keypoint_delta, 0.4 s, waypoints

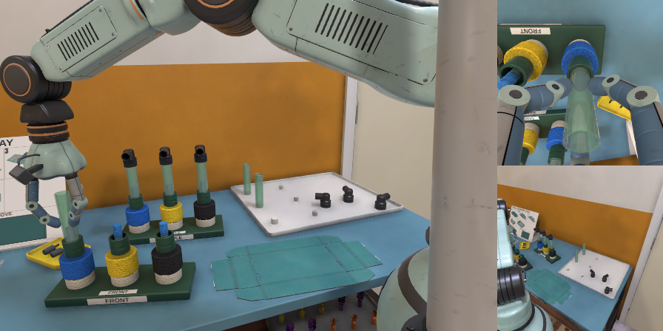R -349 245 525, -1 100 1, -89 -1 46, 19, tips 0 -16 145, 15 9 146, -16 9 146. Base. Camera 406, -1 28 96, 100 3 0

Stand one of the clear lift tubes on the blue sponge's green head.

R500499500509501495490501505t500493500i505502501m495503501 B500500500
